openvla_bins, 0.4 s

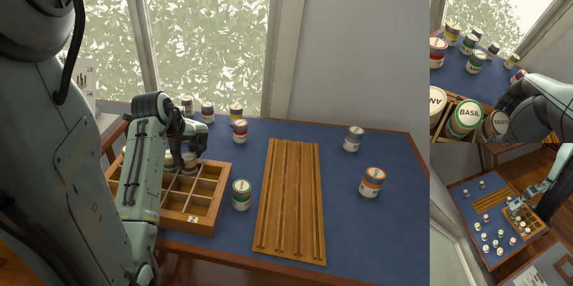R -77 42 804, 2 79 61, 53 -53 67, 43, tips 19 24 149, 31 86 150, 8 86 150, -14 51 67. Base. Camera 622, -3 -79 -61

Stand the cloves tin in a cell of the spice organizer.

129 129 128 128 128 128 106 128 125 128 128 130 128 128 131 128 128 128 128 128 128 128
